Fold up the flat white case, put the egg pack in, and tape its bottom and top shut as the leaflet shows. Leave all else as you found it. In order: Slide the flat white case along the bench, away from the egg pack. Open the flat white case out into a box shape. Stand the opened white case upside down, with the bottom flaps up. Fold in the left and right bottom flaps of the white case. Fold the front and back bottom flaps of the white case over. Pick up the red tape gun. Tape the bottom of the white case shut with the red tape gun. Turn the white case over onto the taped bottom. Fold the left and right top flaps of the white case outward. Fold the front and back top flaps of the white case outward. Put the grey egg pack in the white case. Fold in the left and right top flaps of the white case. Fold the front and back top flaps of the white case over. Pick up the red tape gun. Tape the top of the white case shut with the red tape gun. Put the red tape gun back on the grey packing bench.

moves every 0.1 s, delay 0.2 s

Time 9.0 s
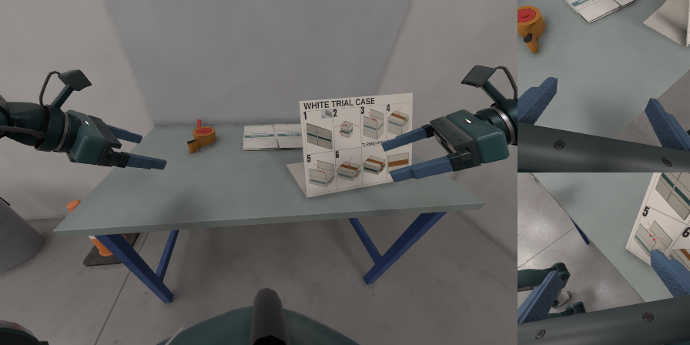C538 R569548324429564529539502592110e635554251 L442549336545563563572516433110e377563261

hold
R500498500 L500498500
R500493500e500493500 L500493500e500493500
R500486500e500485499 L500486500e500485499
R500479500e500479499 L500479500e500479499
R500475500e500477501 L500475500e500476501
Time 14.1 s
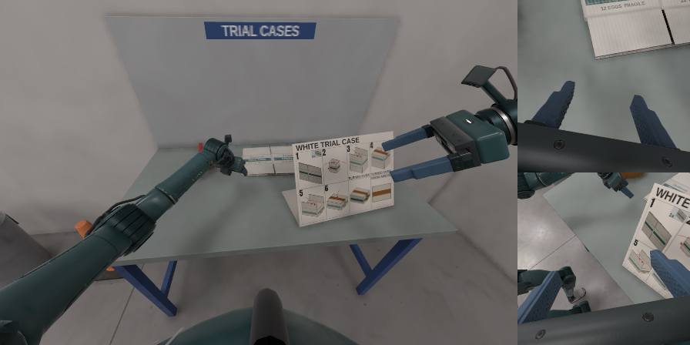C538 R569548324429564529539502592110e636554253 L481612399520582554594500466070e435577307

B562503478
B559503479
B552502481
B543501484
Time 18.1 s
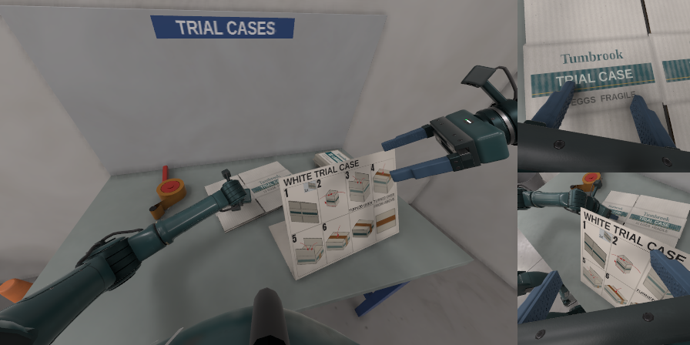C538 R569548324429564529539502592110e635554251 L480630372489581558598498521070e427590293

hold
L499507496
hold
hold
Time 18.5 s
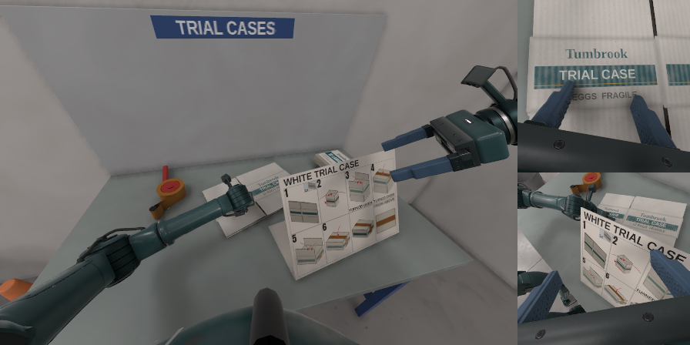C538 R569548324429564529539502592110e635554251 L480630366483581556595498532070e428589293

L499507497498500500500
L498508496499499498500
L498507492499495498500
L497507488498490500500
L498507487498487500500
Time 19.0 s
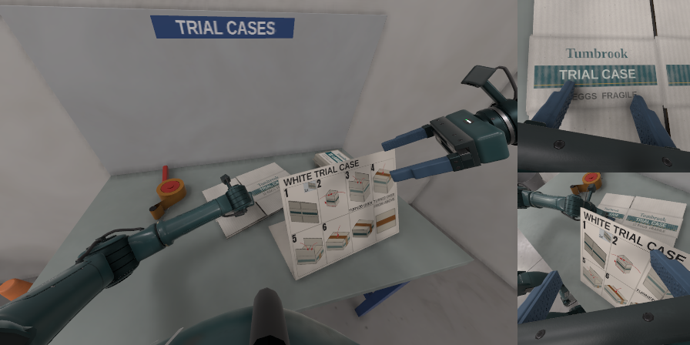C538 R569548324429564529539502592110e635554251 L480630366484581557594495534069e426589293

L497507487499486500500
L497507488499486500500
L498507489499487500500
L499507492498491499500
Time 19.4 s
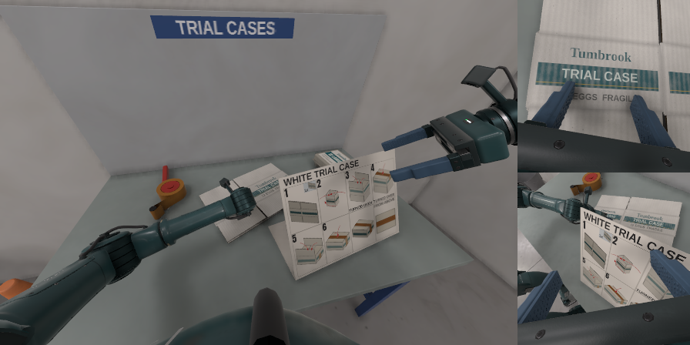C538 R569548324429564529539502592110e635554251 L479630361474580553587496550070e429588295

hold
hold
B499500501
B495496511
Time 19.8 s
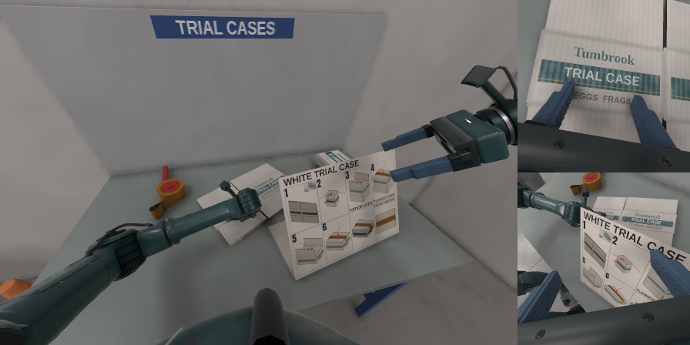C538 R569548324429564529539502592110e635554251 L479630359469581550582496557070e430588296

B487490528
B480485545
B476481556
B476480558
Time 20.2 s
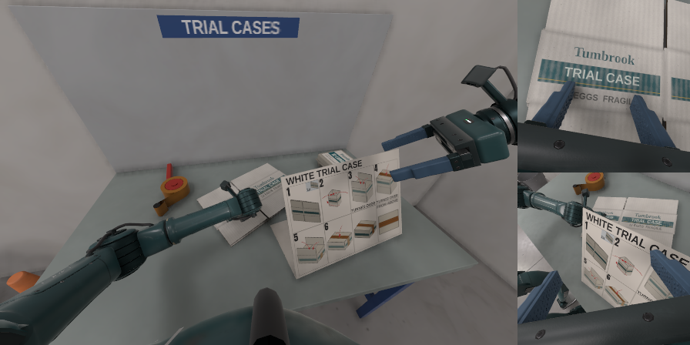C538 R569548324429564529539502592110e635554252 L480630359469581550582496557069e430588293

B479483549
B486489533
B494496514
hold
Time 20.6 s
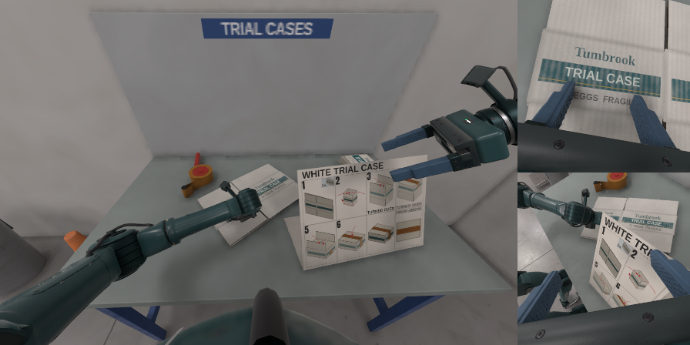C538 R569548324429564529539502592110e635554252 L479630359469581550582495558069e430588295

hold
hold
hold
hold
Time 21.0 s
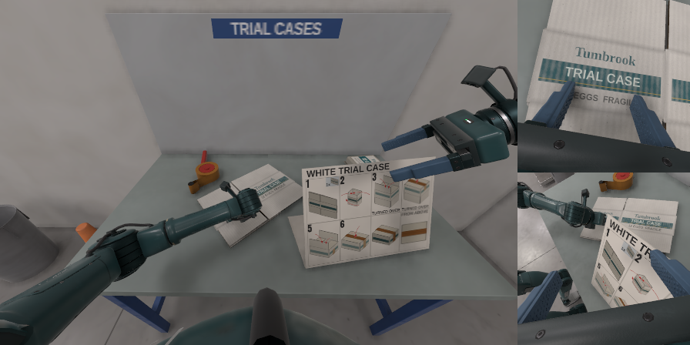C538 R569548324429564529539502592110e635554251 L480630359469581549581496558069e431588296

L500502501500500500500
L500503501
L494505496
L482506487
L473506479499500500500
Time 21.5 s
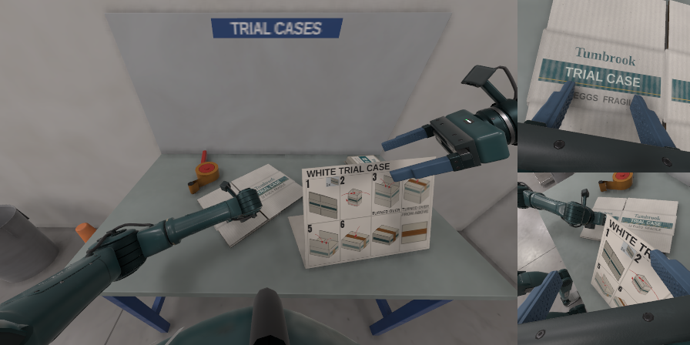C538 R569548324429564529539502592110e635554251 L479630358469581550582496558069e430588295

L469506477
L469506477499500500500
L469506476
L469506476498500500500
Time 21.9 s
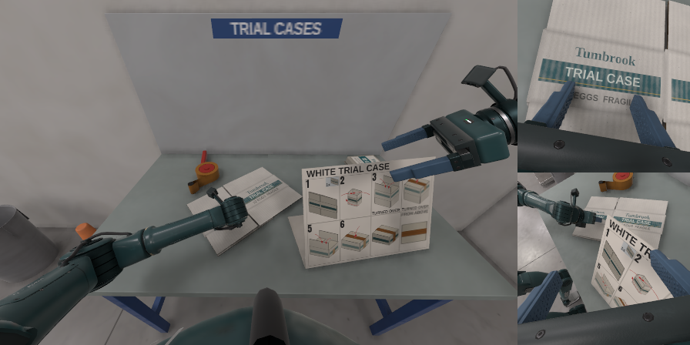C538 R569548324429564529539502592110e635554251 L468630349469581551582495557069e417589289

L470506477
L469506478499501500500
L468506479499503500500
L467506481498505500500
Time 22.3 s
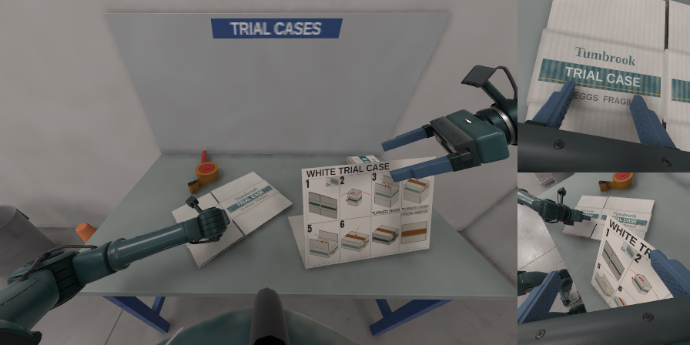C538 R569548324429564529539502592110e635554251 L456630340470581551583495556069e403587281

L466507484498508499500
L465507487499510500500
L466507488499511500500
L466507489498512500500
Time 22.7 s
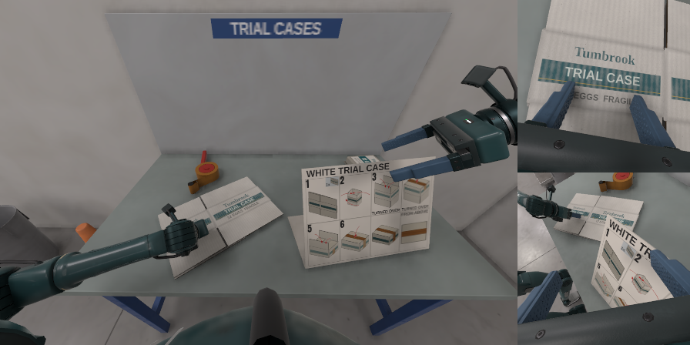C538 R569548324429564529539502592110e635554251 L442630334476580554589495546069e389579270

L465507490498512500500
L466507491498512500500
L468506493498512500500
L470506495498513500500
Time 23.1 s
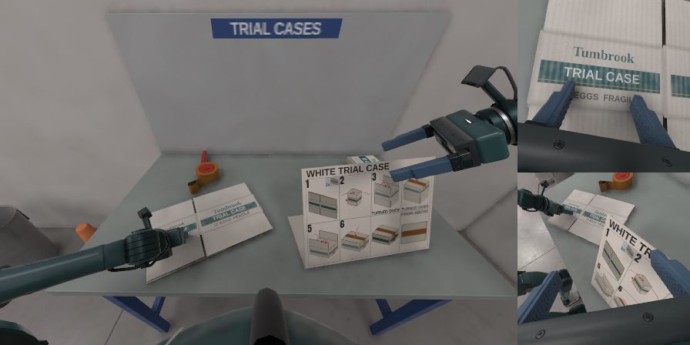C538 R569548324429564529539502592110e635554251 L429630330486581558596496529069e377566259

L471506497499513500500
L472506498499513500500
L473506498499513500500
L474506498498513500500
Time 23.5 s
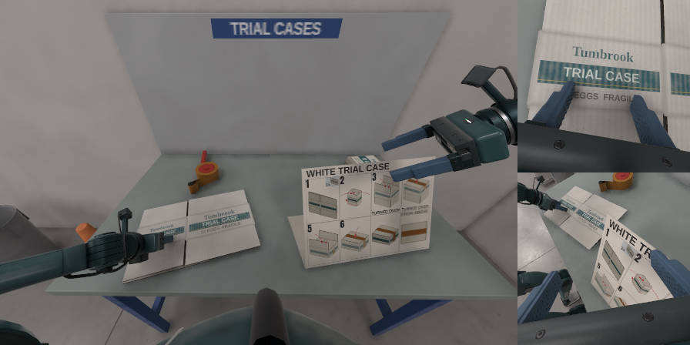C538 R569548324429564529539502592110e635554251 L418630329498581559599496509069e371553250

L475507498498513500500
L474507498499513500500
L475507498499512500500
L480506499499509500500
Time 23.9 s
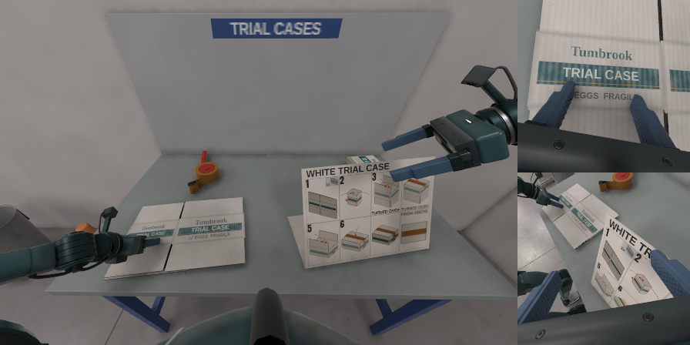C538 R569548324429564529539502592110e635554251 L409630329509581558599496489069e369544245

L488506499
hold
hold
L503490500499501500500
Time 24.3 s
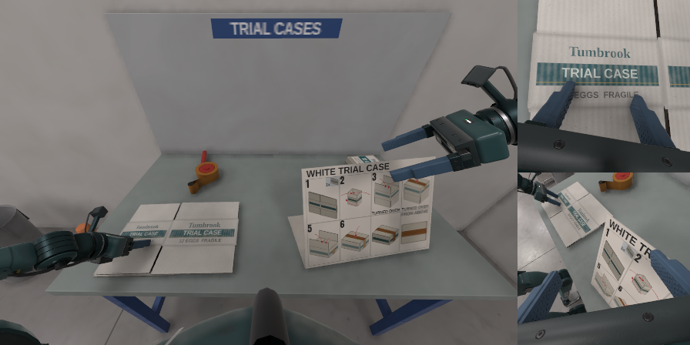C538 R569548324429564529539502592110e635554251 L404630329514581558598496481069e369542243

L512477502499502500500
L529476507500504500500
L543488508499506501500
L550495509499507501500
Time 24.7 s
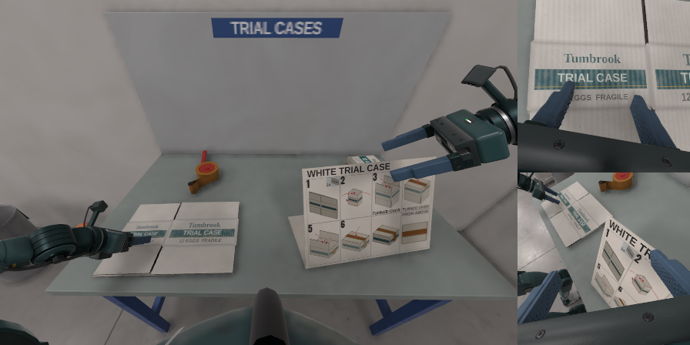C538 R569548324429564529539502592110e635554251 L410623330516581556598496478070e369541243

L550495510500507500500
L551495509500508500500
L552496509500508500500
L552499509500507500500
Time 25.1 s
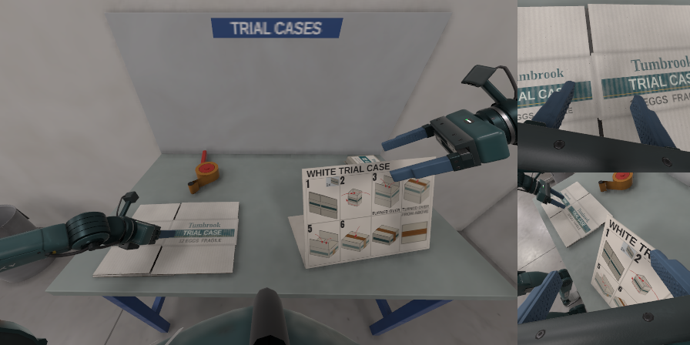C538 R569548324429564529539502592110e635554251 L432621334521582554595497468070e372553252

L554500509501508501500e520532533
L554500509501508501500e523528535
L553500509500508500500
L552501509500507500500
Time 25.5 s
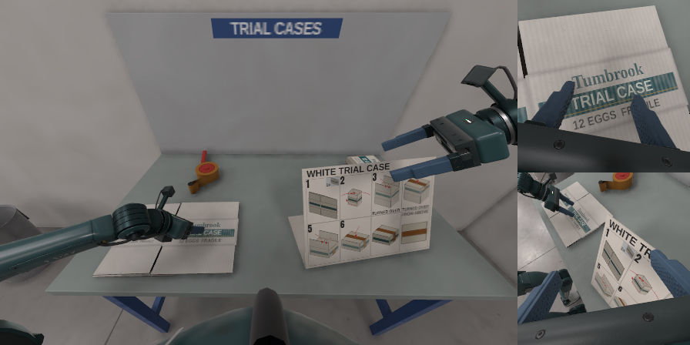C538 R569548324429564529539502592110e635554251 L455621338526582551590498457070e380566266

L553502509500507500500
L552506508500507501500
L550511508500508501500
L549514507500508500500
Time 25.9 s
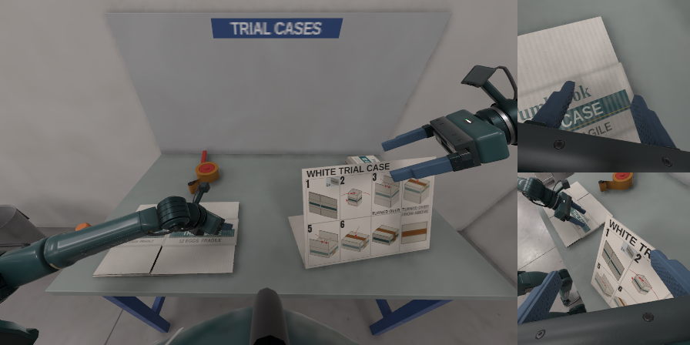C538 R569548324429564529539502592110e635554251 L478622342531582548585499447070e394577280

L548516507500507500500e538514522
L548517507500507500500e539512520
L544517507501506500500e537510516
L526511504501504500500e523506508
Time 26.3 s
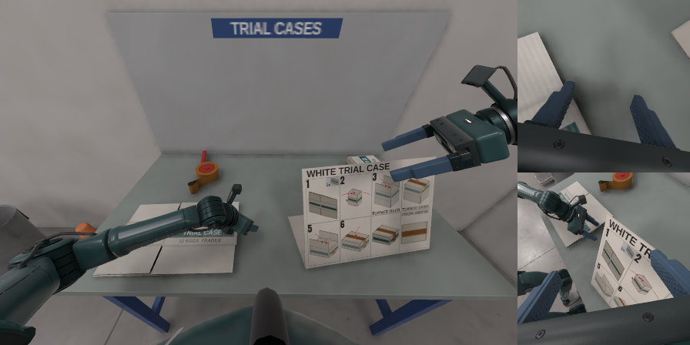C538 R569548324429564529539502592110e635554251 L499629345536583544578499438070e411584289

L509503501
L500500500500500500500
hold
L499499500
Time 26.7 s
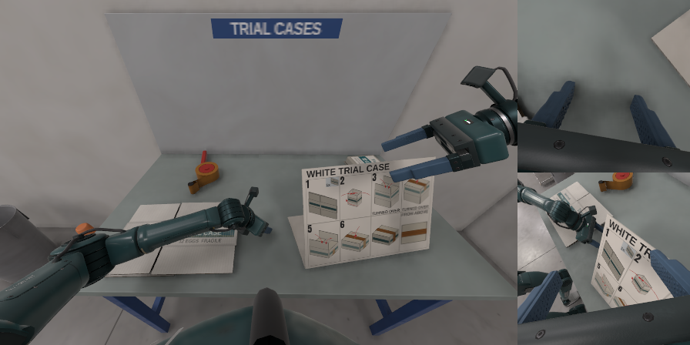C538 R569548324429564529539502592110e635554251 L506632346537582543576499435070e417586292

R500495500e500496501 L499495500e499495500
R500486500e500487501 L499487500e500487500
R500479500e500480501 L500479500e500480500
R500476500e500478502 L500476500e500477501
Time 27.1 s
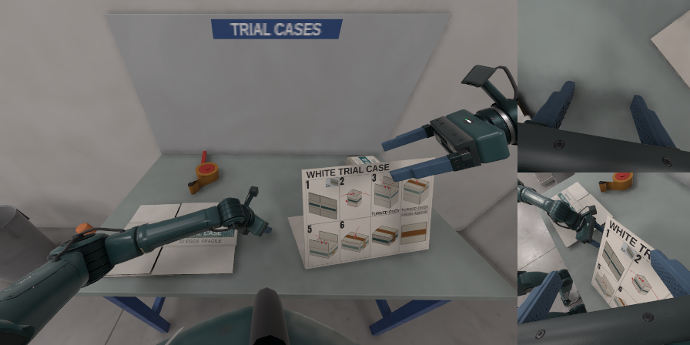C538 R569548324429564529539502592110e635554251 L506631346537582543576500435070e417586292

R500476500e499479502 L500476500e500478501
R500478500e500479500 L500478500e500479500
R500485500e501480497 L500485500e501482499
R500494500e501489497 Le501490499
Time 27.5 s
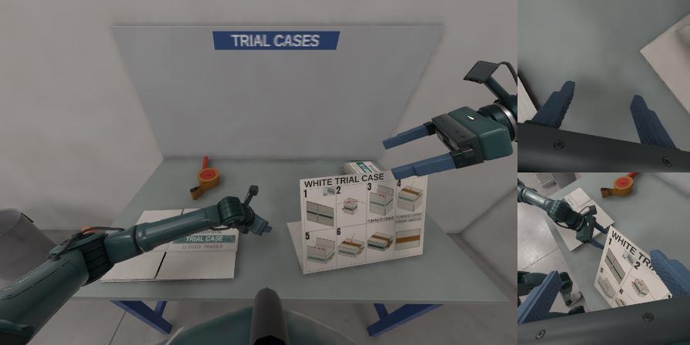C538 R569546324429564529539502592110e635554252 L506630346537582543576500435070e417585292

hold
hold
L500499500
hold
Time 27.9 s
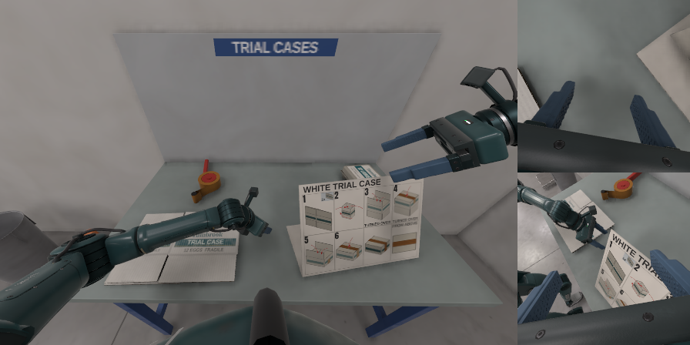C538 R569548324429564529539502592110e635554251 L506632346537582543576499435070e417586292

hold
B500502500
B499505500
B498508499
B497511499
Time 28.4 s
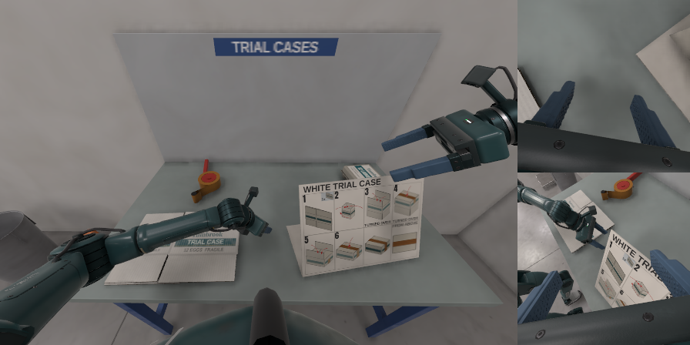C538 R569548324429564529539502592110e635554251 L506631346537582543576500435070e416586292

B496514499
B495516499
B494519499
B494522498
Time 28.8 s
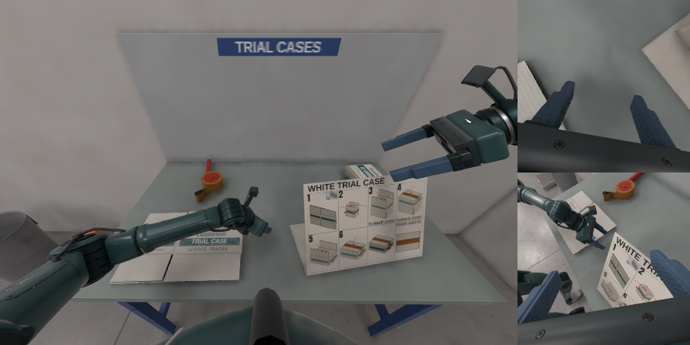C538 R569548324429564529539502592110e634554251 L506631346537582543576500436070e416586291

B493524498
B493526498
B492528498
B491531498
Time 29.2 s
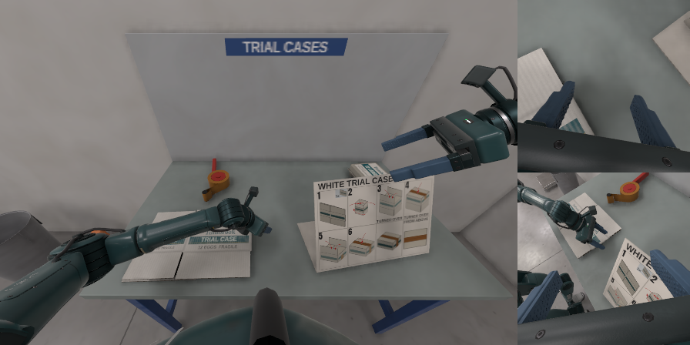C538 R569548324429564529539502592110e634554250 L506631346537582543576499435070e416586291

B491533498
B490535498
B490536497
B490537497
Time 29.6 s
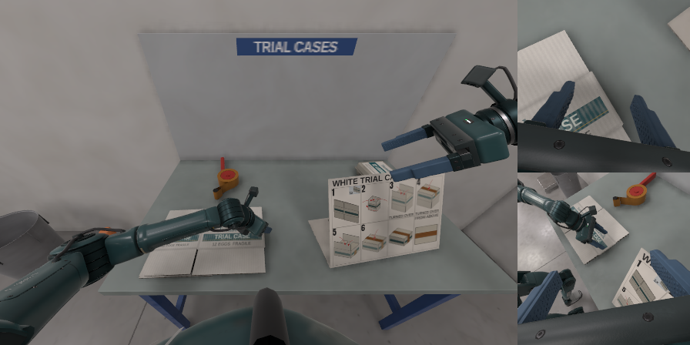C538 R569548324429564529539502592110e633554250 L506631346537582543576500435070e415586291

B489538497
B489538497
B489538497
B489539498
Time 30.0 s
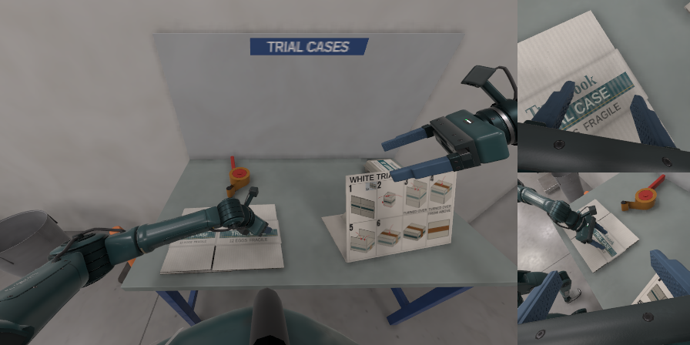C538 R569548324429564529539502592110e633554250 L506632346537582543576499435070e415586291

B489540498
B489540497
B489539497
B489539497
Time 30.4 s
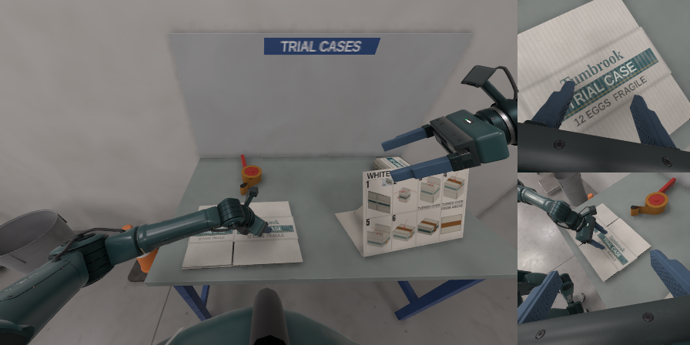C538 R569548324429564529539502592110e633554250 L506631346537582543576499435070e415586291

B489537497
B490536497
B490535498
B491534498
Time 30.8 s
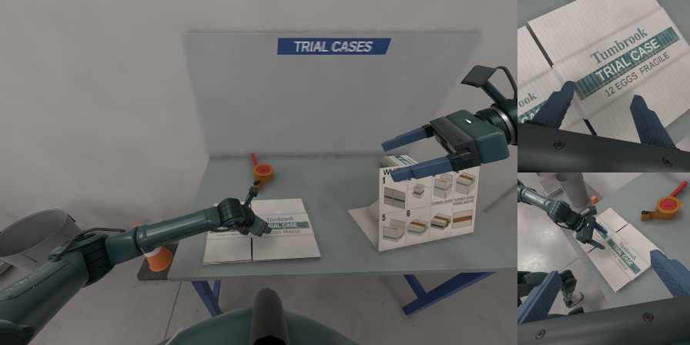C538 R569548324429564529539502592110e633554250 L506631346537582543576499435070e415586291

B491532498
B491531498
B492528498
B493526498
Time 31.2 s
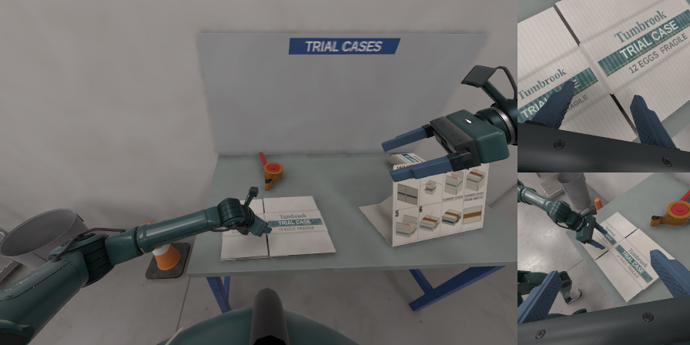C538 R569548324429564529539502592110e634554250 L506631346537582543576499435070e415586291

B494523498
B494520498
B495518499
B495516499
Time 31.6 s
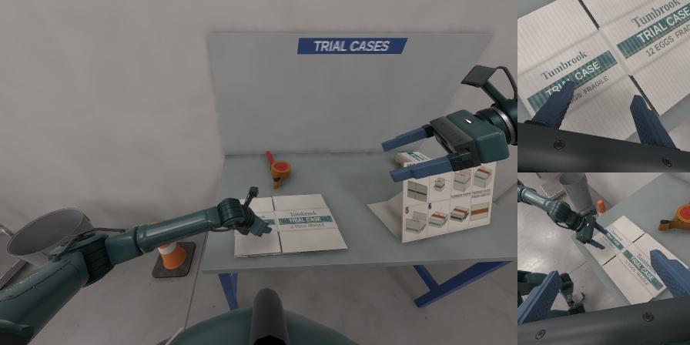C538 R569548324429564529539502592110e634554251 L506631346537582543576499435070e416586291

B496512499
B497509499
B499506500
B499504500
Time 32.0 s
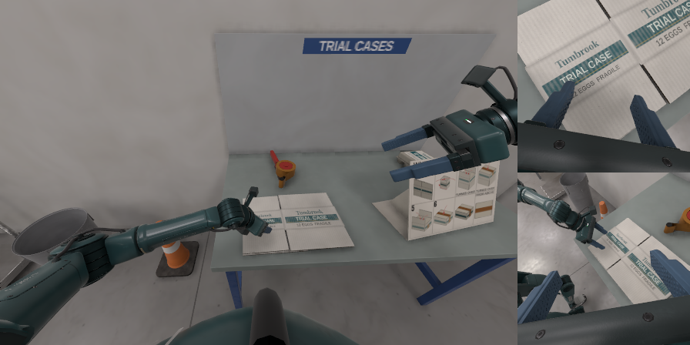C538 R569548324429564529539502592110e635554251 L506631346537582543576499435070e417586292

hold
hold
hold
hold
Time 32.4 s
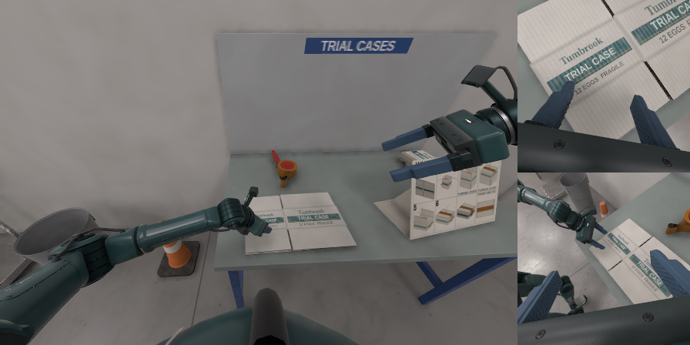C538 R569548324429564529539502592110e635554251 L506631346537582543576499435070e417586292

hold
hold
L508498514
L516497529
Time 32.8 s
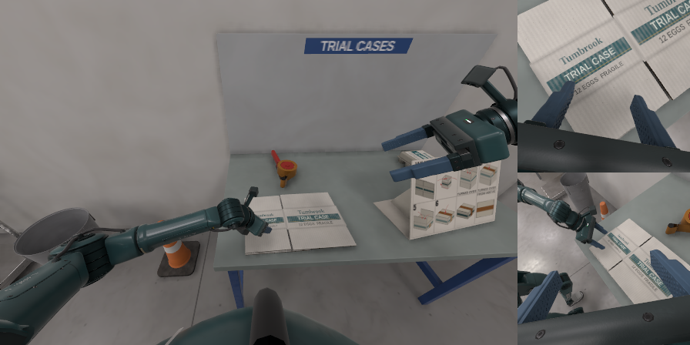C538 R569548324429564529539502592110e635554251 L506631346537582543576499435070e417586292

L519496534501500500500
L519496533
L519496533
L517496531
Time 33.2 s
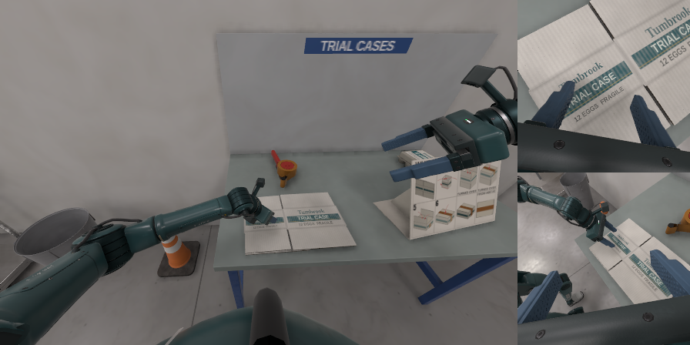C538 R569548324429564529539502592110e635554251 L513630359537582543576500435070e428584298

L511497520
L504499507501501500500
L500500500
hold
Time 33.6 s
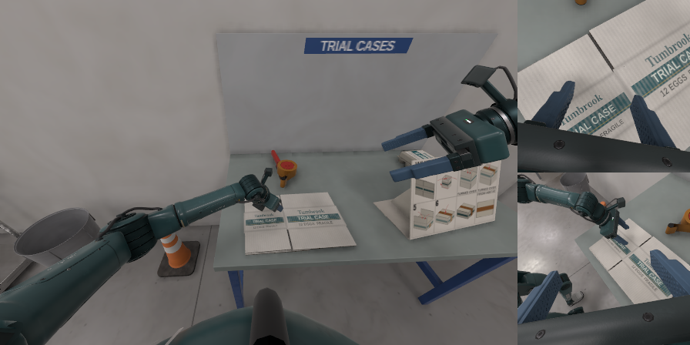C538 R569548324429564529539502592110e635554251 L518629368537582543576500435070e436581301

hold
hold
R499500500
R496501500500500502500
R491503501499499505500
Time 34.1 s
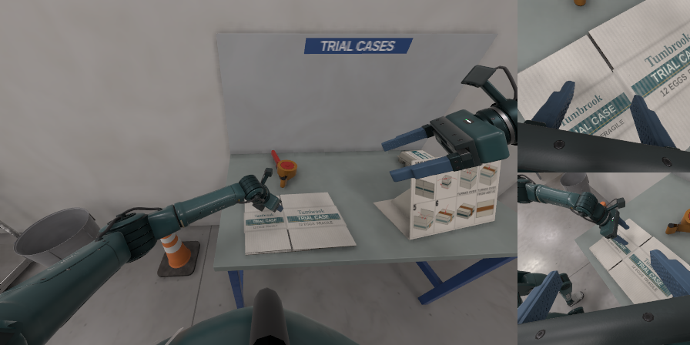C538 R569548324429564529539502592110e635554251 L518629368537582544576500435070e436581301

R485504502498499508500e499503501
R479506503497500511500e500503498
R474507503496501515500e500503497
R471508503494501518500e499507498
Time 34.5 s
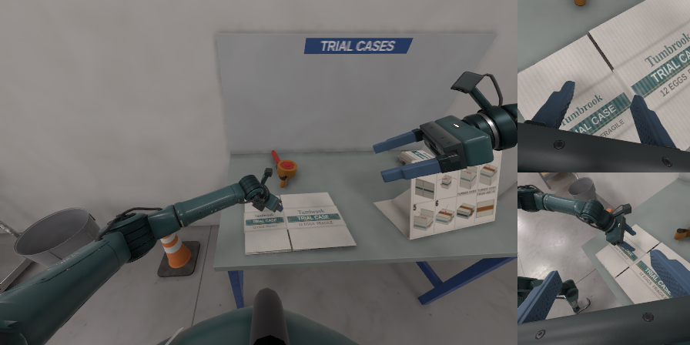C538 R563550324422556526538509592110e635555251 L518629368537582544576500435070e436581301

R470508504492503521500e499508497
R470509506490505523500e499509497
R472512508488508524500e498508498
R475515510485511524500e498510496
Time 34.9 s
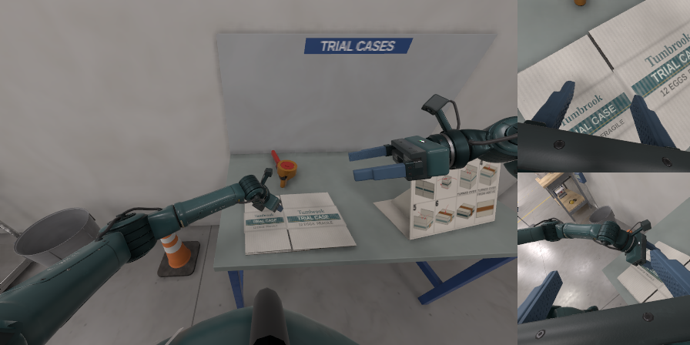C538 R550553326409533525535532588110e634558250 L518629368537582544576500435070e436581301

R480519511483514524500e498511494
R485525513480517523500e498512494
R491533514478519521500e498511494
R497541513476521518500e498510493
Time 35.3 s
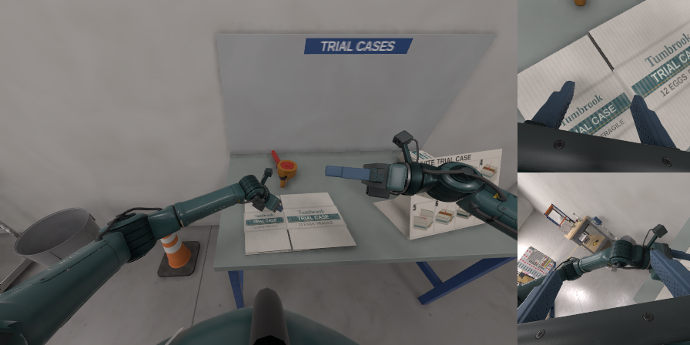C538 R540561331408508538534565568110e633563248 L518629368537582544576500435070e436581301

R501550510474522514500e498510492
R504556504473522510500
R507560498473521507500
R509563491474520505500
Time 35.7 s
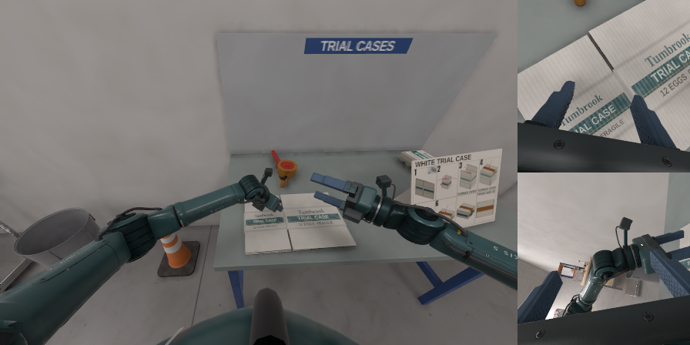C538 R540582335423509563532591527110e632568245 L518629368537582544576500435070e436581301

R509561485475518502500e498508492
R508556481477515499500e498507494
R508550478479512498500
R507541479483510498500
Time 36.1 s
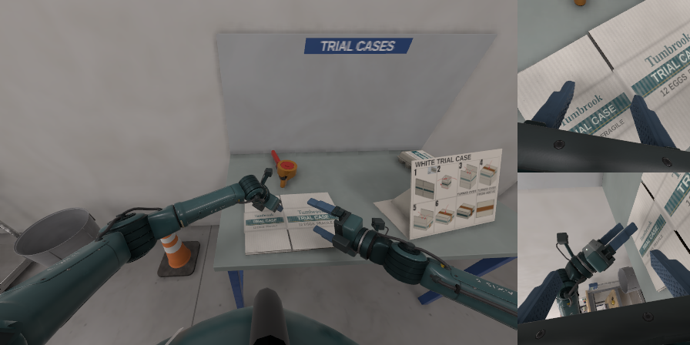C538 R543608330441532574529594483110e631571242 L518629368537582544576500435070e436581301

R506531481487507498500
R504521486491504498500
R502511492495502499500
R501503498498501499500
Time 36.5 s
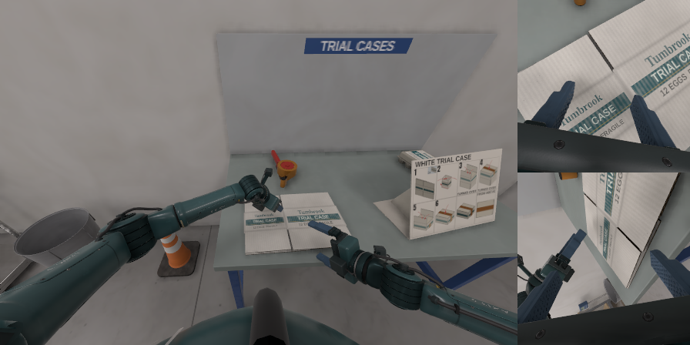C538 R546622322450549572528587460110e631572240 L518629368537582544576500435070e436581301

R500500500
hold
hold
R494512509495500497460 L499516500
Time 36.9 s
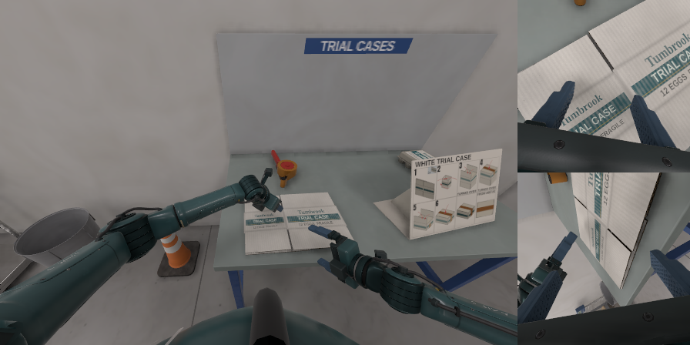C538 R546623321451550571529586459110e631572241 L518629368537582544576500435070e436581301

R489524518489500493500 L499531500500499500500
R486527521488500492500 L499535500
R488525517489500493500 L500527500
R492524513490500494500 L500519499
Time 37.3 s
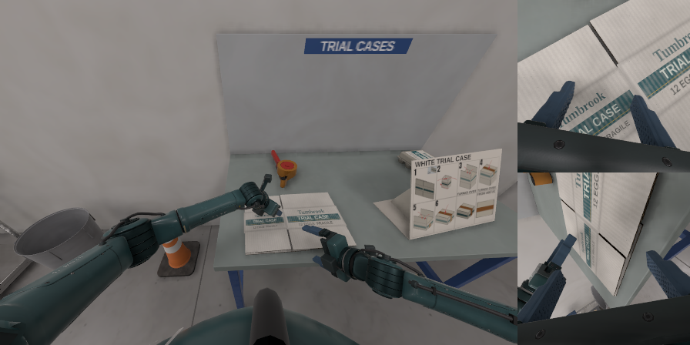C539 R542631327456562565535578449092e627577251 L518639368537582544576500436070e438585299

R495521510493500495500 L499513500
R498513505496500497500 L500506501
L499505500
R501500501
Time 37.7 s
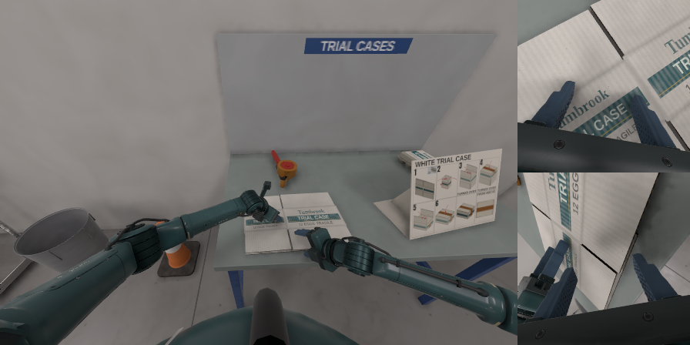C538 R540639332460571558540570441070e622580260 L518644368538582544576500435070e439586298

R500500501
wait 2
R500501500
R500502500
hold
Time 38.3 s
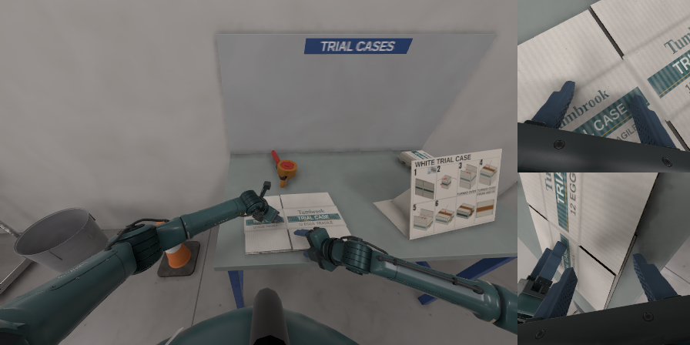C538 R540639332460572557541570441070e622580260 L518644368538581544576499435070e439587298

R500502500
R500502501
R500502503
R500502504
